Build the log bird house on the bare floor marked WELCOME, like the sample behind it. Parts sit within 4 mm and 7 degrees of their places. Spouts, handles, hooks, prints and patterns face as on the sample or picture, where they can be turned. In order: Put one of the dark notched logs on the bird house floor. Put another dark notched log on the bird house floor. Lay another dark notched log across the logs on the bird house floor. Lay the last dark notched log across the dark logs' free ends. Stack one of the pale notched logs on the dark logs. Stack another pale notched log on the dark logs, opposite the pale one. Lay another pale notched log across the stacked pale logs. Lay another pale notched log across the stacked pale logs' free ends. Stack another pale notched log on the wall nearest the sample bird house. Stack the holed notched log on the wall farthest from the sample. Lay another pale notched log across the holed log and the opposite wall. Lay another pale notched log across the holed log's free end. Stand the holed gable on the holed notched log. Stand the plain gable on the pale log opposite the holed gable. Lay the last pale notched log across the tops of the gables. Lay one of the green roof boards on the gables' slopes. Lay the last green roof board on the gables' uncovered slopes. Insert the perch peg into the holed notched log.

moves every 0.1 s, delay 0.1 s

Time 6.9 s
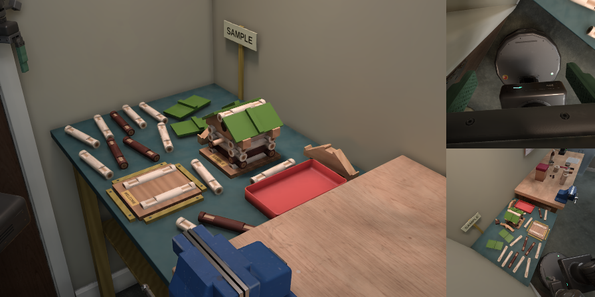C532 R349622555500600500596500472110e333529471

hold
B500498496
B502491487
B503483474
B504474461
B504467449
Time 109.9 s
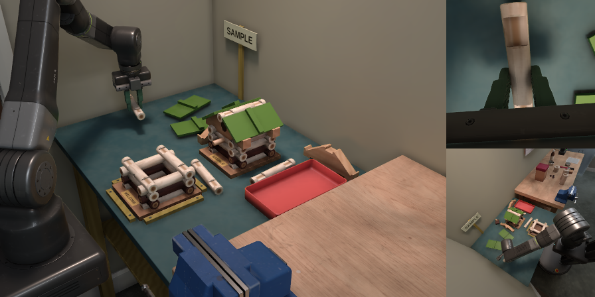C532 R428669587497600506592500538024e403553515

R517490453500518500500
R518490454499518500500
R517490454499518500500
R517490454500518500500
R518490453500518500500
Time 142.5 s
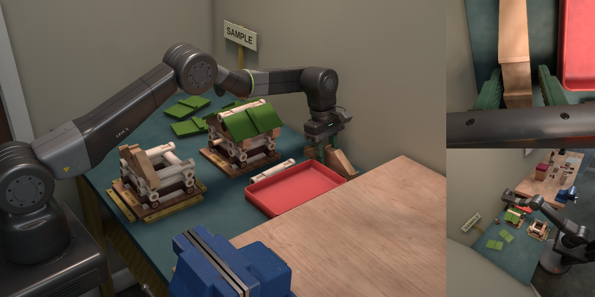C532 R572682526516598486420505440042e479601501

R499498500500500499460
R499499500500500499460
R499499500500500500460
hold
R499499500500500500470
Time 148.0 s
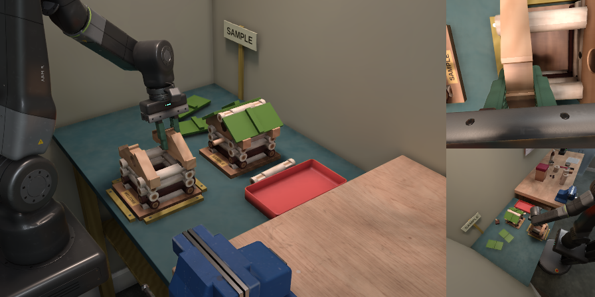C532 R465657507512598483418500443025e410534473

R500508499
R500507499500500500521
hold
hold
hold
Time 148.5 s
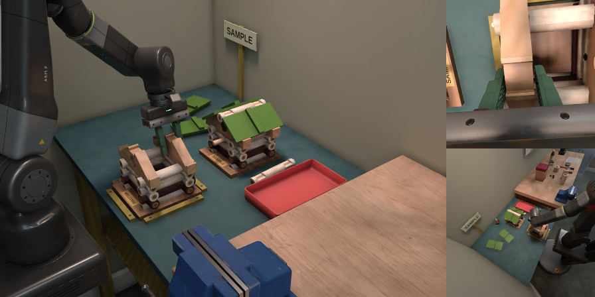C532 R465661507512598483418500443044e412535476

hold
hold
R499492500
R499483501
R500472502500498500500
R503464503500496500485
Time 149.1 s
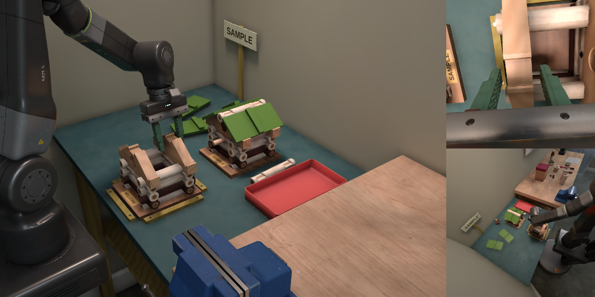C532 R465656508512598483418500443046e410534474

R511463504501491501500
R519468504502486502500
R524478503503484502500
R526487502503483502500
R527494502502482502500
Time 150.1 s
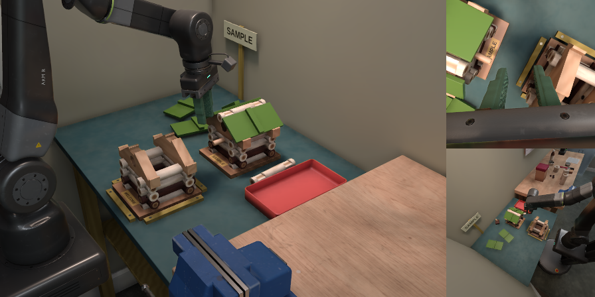C532 R489639510510600499462502408031e415534468

R526502502503482502500
R526501501503482502500
R526501500503482502500
R526501501503482501500
R526502501503482501500
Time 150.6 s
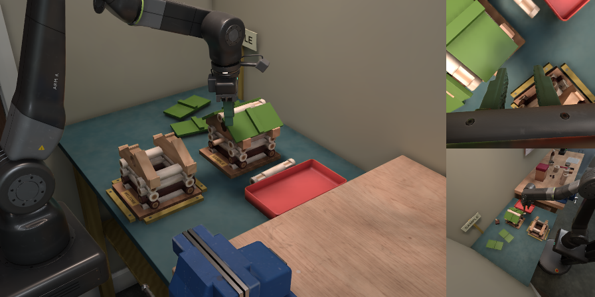C532 R504640511505600507495507400031e426537472

R525502501502482502500
R525504501502482502500
R525506501503482502500
R525509501503482502500
R525512501503482502500
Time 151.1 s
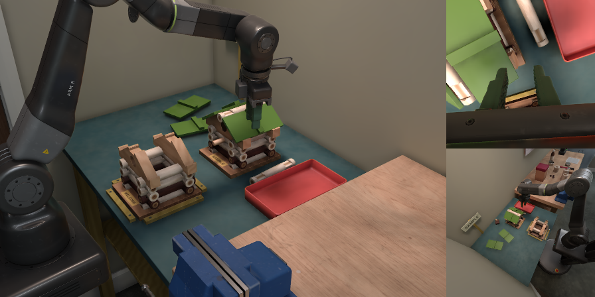C532 R519643511498599512529512405031e439544475

R525518502503482502500
R524524501502483501500
R519532502502485501500
R515536502502488501500
R509538502501492501500
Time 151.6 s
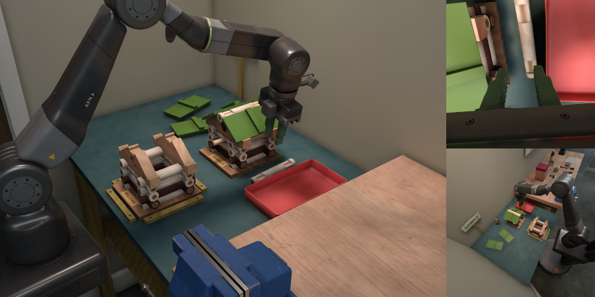C532 R532657512490598515557518420031e456556480

R504535502501496500500
R500527501
R499517500
R498508500
hold
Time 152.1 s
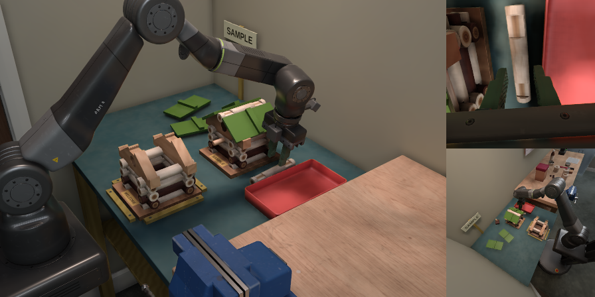C532 R534672513488598515561519423031e464564483

R499499500
hold
R499500500
R498505502
R497512503
R497516503
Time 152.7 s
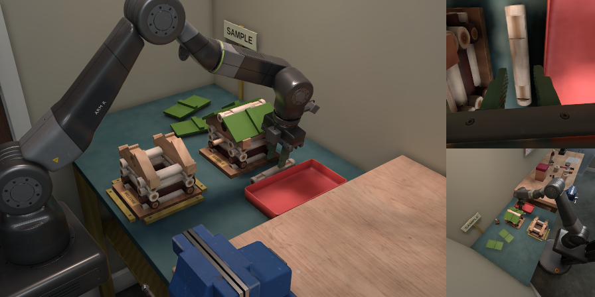C532 R533674513488598515561519423031e464565483

R496517502
R496514502
R497510502
R498508502
R498506501
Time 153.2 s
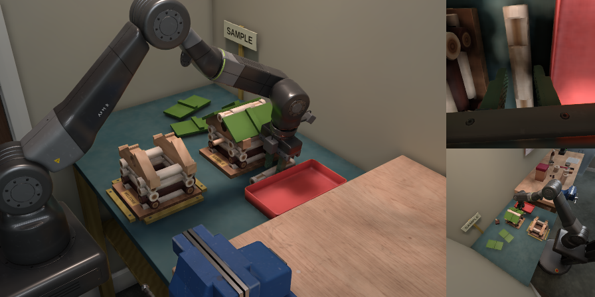C532 R532682515488598515561519423031e466568486

hold
R499500500
R499499500500500500469
hold
hold
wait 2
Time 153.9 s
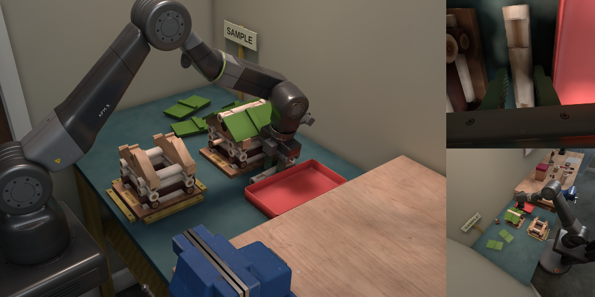C532 R532683515488598515561519423028e467569486

hold
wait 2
R500492499
R500483499
R500472498
R499464498
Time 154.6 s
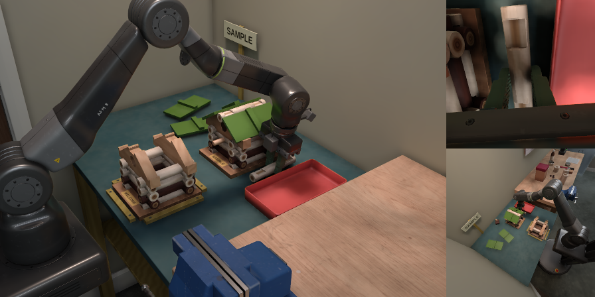C532 R532676515488598515561519423025e465566485

R495456497
R490452495
R483453493
R475457492
R467463492500501501500
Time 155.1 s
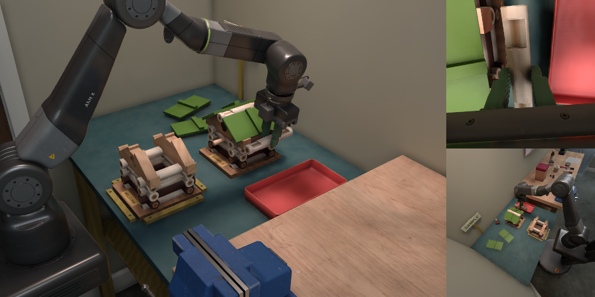C532 R527654512489598515561519423025e456555480

R461469491
R456477489
R453484489499501500500
R452488489
R451490489500501500500
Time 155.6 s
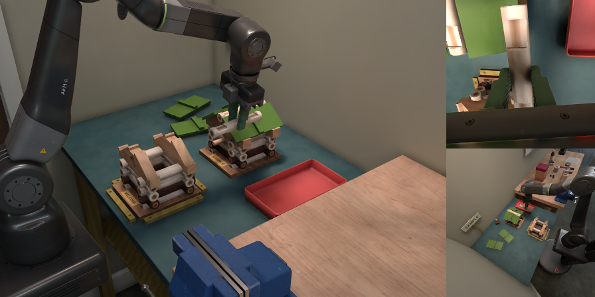C532 R504641507489598515559519422025e435541472

R450491489
R450492489500501501500
R451492489
R451491489500501501500
R451492488500501500500
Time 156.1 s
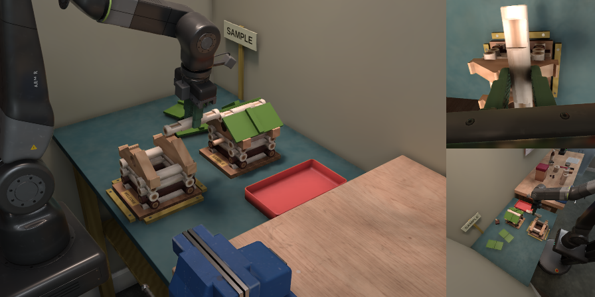C532 R477636502489598515558519421025e413532461

R453496489500501500500
R462507491
R473517494500501501500
R486519497
R495515499
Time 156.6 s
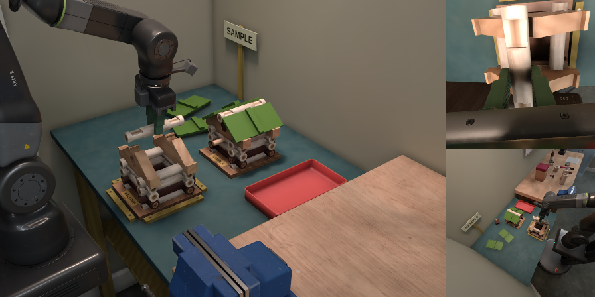C532 R456640498489598516556519419025e397529451

R500508500
R500503500
hold
hold
R500504501
R500509501
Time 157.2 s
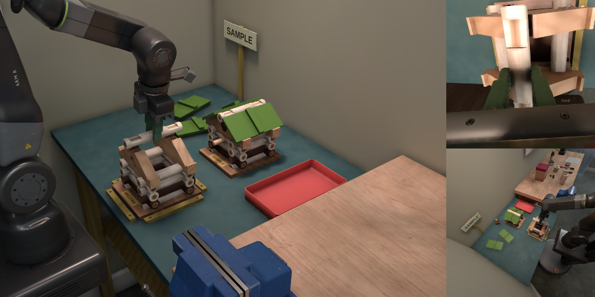C532 R456643498489598516556519419025e398529452

R500511500
R500509500
R500508499
R500507499499500500521
R500504500
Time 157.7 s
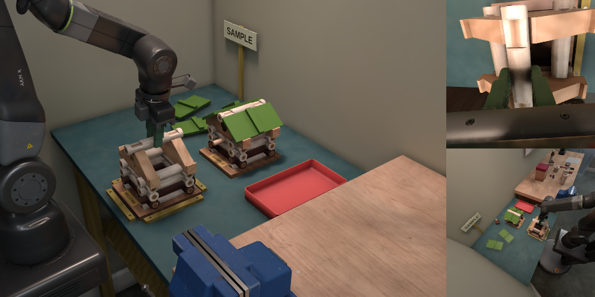C532 R456648498489598516556519419025e401530455

hold
hold
hold
hold
hold
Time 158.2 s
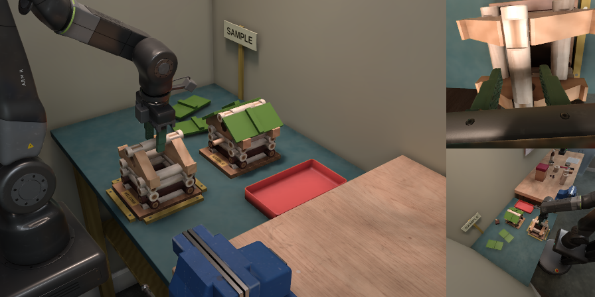C532 R456649498489598515556519419046e402530455

hold
R500492499
R501482499
R504472502501497499500
R506467508500494499492
R507476521499489499500
R508490533499484498500
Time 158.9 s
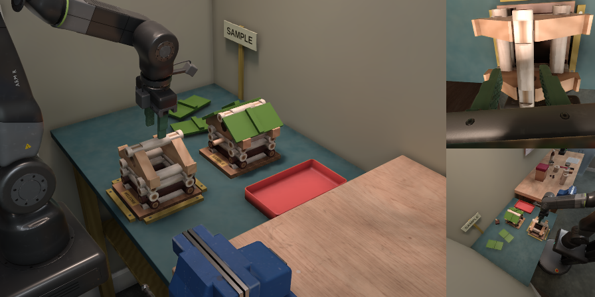C532 R458638500489598515560518422046e398529451

R509503540500481497500
R509509541500481497500
R508512540500482497500
R508512540500482497500
R508511540500481497500
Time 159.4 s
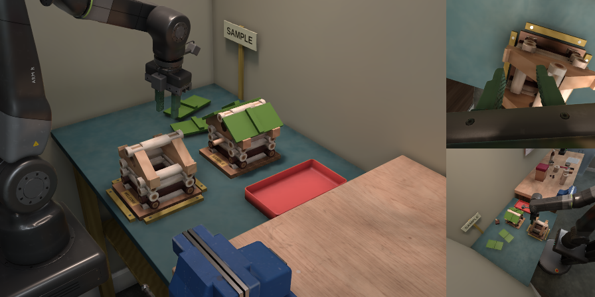C532 R463639520490599510583514446038e408532465

R508511540500481497500
R507511540500482497500
R507511540500482497500
R508511539500482497500
R509512539500482497500
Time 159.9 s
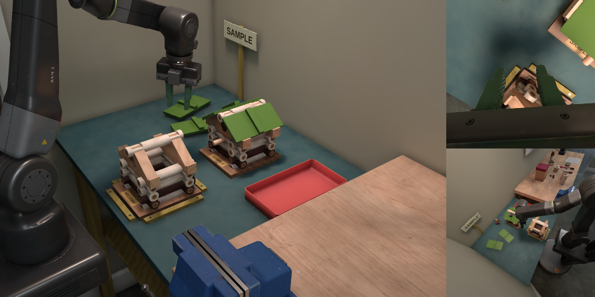C532 R468645543492600505597509478038e417538484

R508511539500482497500
R508511539500482497500
R508511539500481497500
R508513539500482497500
R508518538500483497500
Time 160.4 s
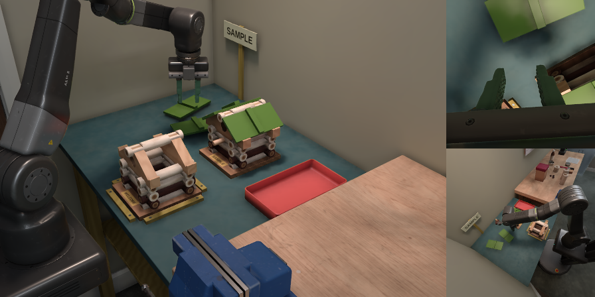C532 R474652565496600501599503514038e423549502

R507525535500484498500
R505531525500488498500
R503533514500493499500
R501526506500497499500
R501517501501499499500
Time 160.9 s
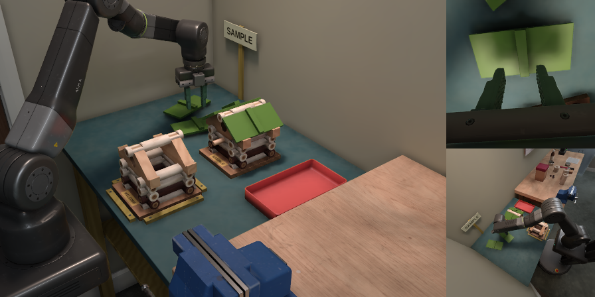C532 R477667581499600499593501538038e428563517

R500508499
R500502498
hold
hold
hold
hold
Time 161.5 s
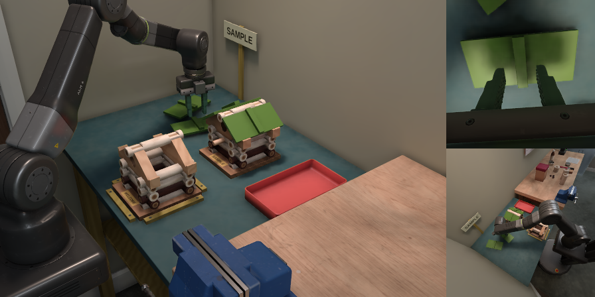C532 R478672582500600500592500539038e428565519

hold
R500499498
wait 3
R500504499
R500510499
R500514499500499501500
R500514499
R500512499500500500500
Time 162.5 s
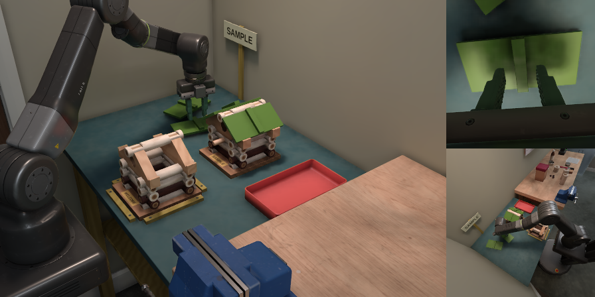C532 R478676582500600500592500539038e429567520

R499509499
R499505499
hold
hold
R500498499500500500462
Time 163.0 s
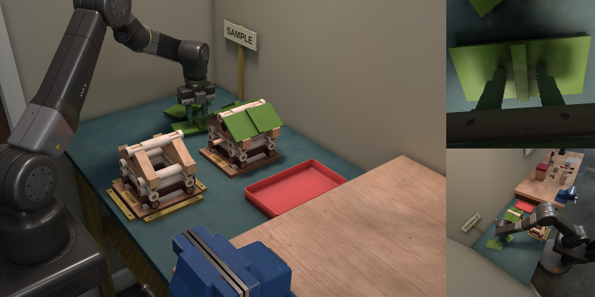C532 R478681582500600500592500539038e430569522

hold
hold
hold
hold
hold
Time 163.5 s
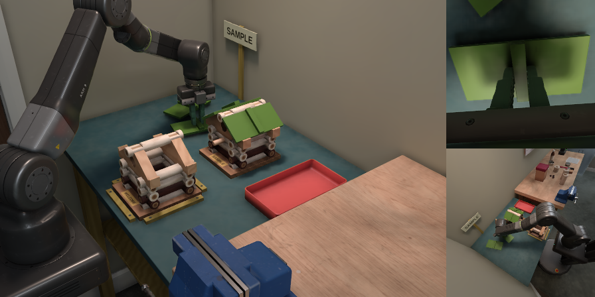C532 R478680582500600500592500539015e430569522

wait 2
R500492498
R500482498
R499470497
R497462493499500499500
R493457484497499498500
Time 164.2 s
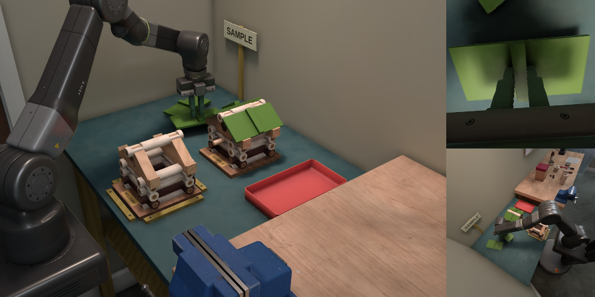C532 R477671581500600500592500539015e429565519

R489457474494498497500
R485465464492497495500
R481475457491496494500
R478483453489496494500
R478487451489496494500
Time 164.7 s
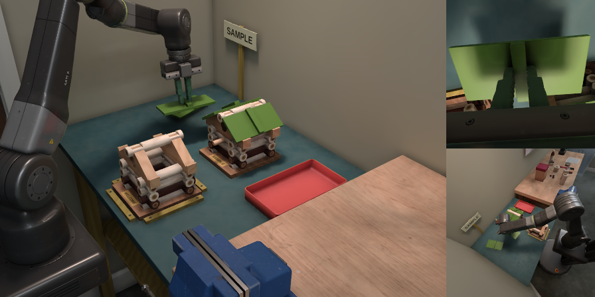C532 R469653564508599487590498544015e419551506

R478489450489496494500
R477489450489496494500
R477489450488496494500
R478489450488496494500
R478489450489496494500
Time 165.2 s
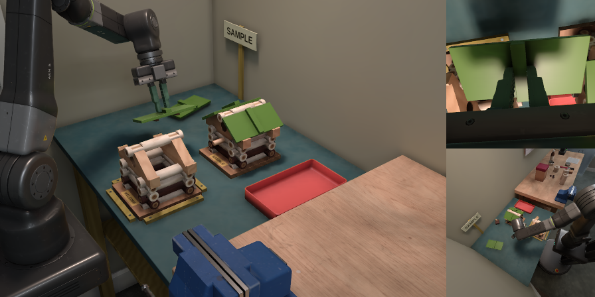C532 R456647537521592467586499551015e408540492

R478489452489496494500
R481492456490497494500
R486497462492498495500
R494503473495499498500
R501508485
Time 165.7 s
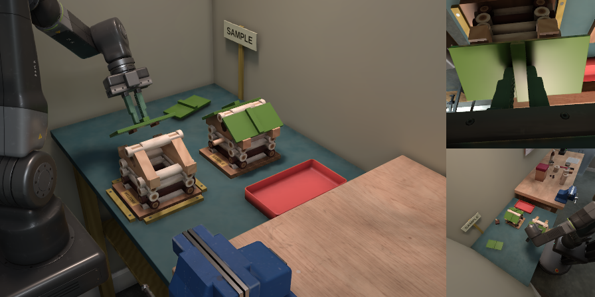C532 R446643514532583454582499557015e399534479

R503507494499500500500
R501502498
hold
hold
hold
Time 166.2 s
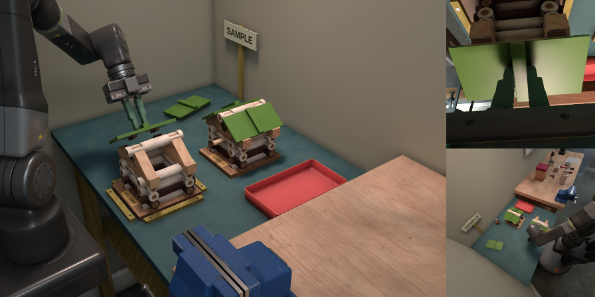C532 R446645512532582453582500557015e400534479

hold
R500500500
hold
hold
R500500499
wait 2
R502503497
R504507494501500500500
R505509494
R504508495
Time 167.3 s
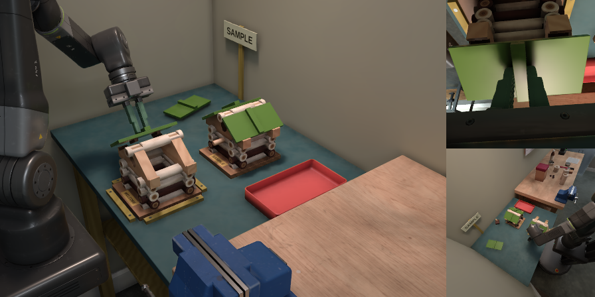C532 R447648511532582453582500557015e400534480

R502506496
R501505497500500500521
hold
hold
hold
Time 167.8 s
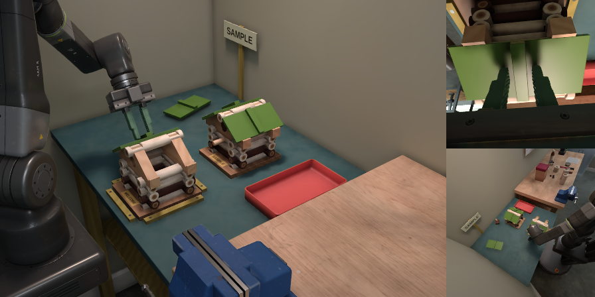C532 R448651509532582453582500557036e401535481

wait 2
R498494503
R496488509501499501500
R497488520502499502503
R499492531503498503500
R504501542504497504500
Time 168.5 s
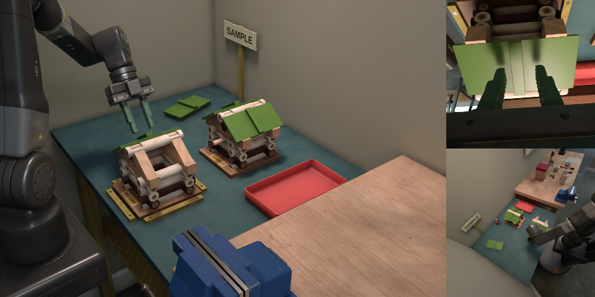C532 R447647514531584455582500557036e400535481

R508508547505496505500
R509512549506496506500
R509511550507496506500
R509511549507496506500
R510511549506496506500
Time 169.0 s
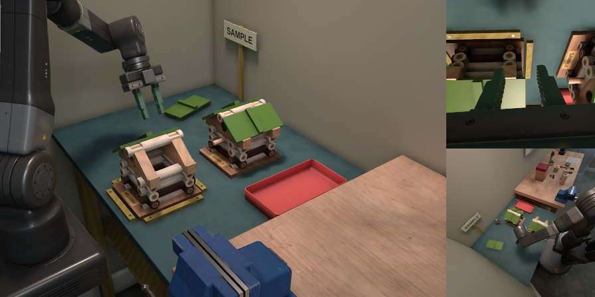C532 R452651540526590465578502563039e405541495

R509510549506495506500
R509510549507495506500
R509510548507496506500
R509510548507496506500
R509510549507496506500
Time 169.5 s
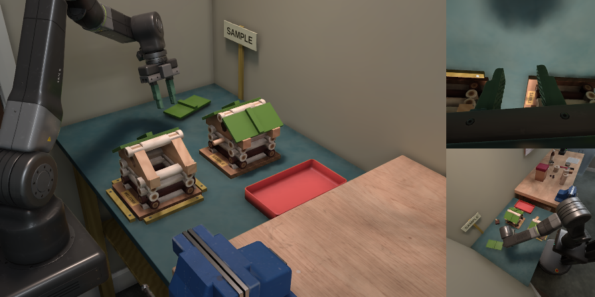C532 R458657567517596478572503569039e411552511

R509510549507496506500
R508510549507496506500
R508509548507496506500
R509509548506496506500
R509510547506496505500
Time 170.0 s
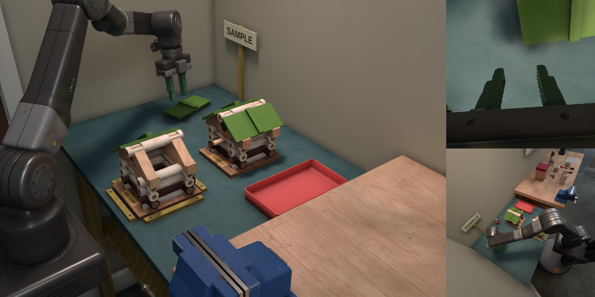C532 R463663595507599491566502575039e418567526

R507512541506496505500
R505513532505497504500
R503514518503498502500
R501513506502499501500
R500506501
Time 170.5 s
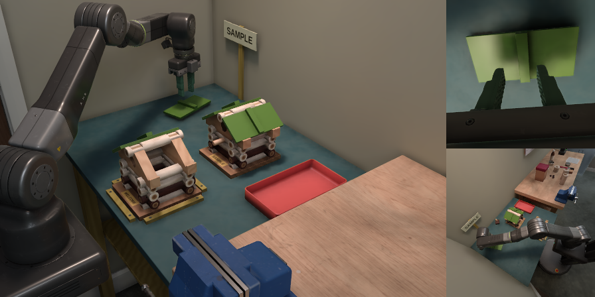C532 R467670615500600499561501579039e424586537

hold
R500499499
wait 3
R500498498
hold
R500498498
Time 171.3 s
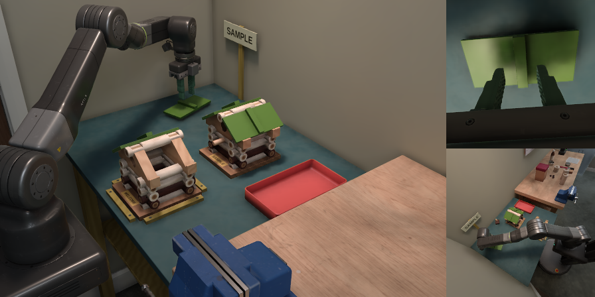C532 R467672616500600500561500579039e424587538

hold
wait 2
R500504499
R500510499
R500514499
R500515499
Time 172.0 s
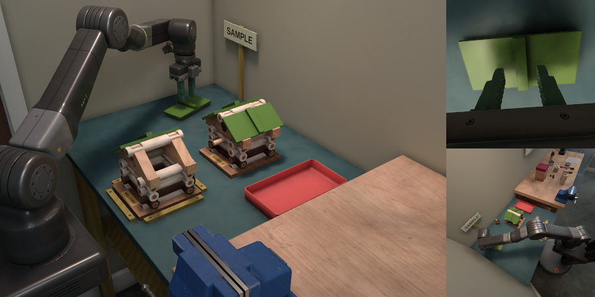C532 R467675616500600500561500579039e424588538

R500513499
R500509498
R500504498
hold
hold
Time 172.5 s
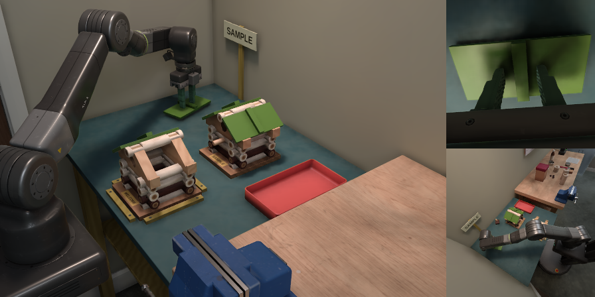C532 R468680615500600500561500579039e425590539

R500499499500501500461
hold
hold
hold
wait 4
R499491499
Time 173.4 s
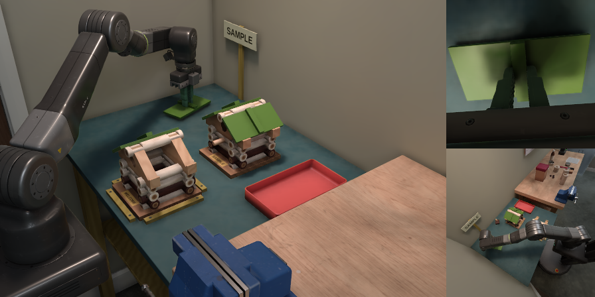C532 R468681616500600500562500579015e425590539

R499481498
R500470495
R501463489501500500500
R501461478502501502500
R501464467503502503500
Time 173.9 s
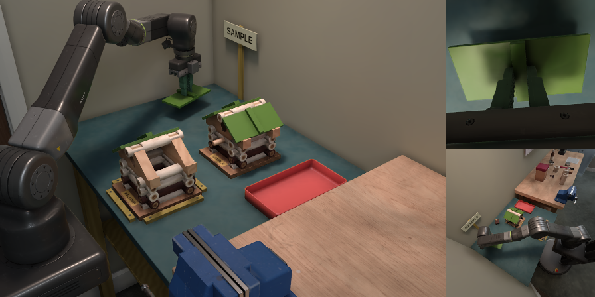C532 R467667613499600501562500579015e424583536

R501472457504502504500
R501479452504503505500
R502482450504503505500
R501483451504503504500
R501483451504503504500
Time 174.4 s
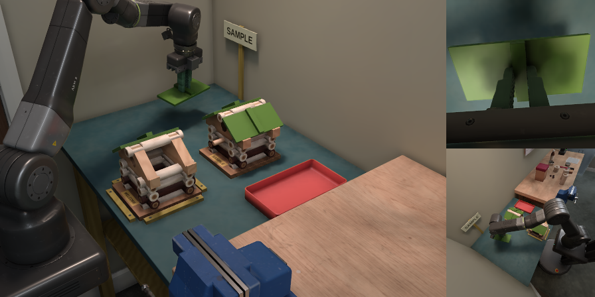C532 R468654588492599510566498575015e423560516

R502483450504503504500
R502483450504503505500
R501483450504503505500
R502483451504503504500
R502483451504503504500
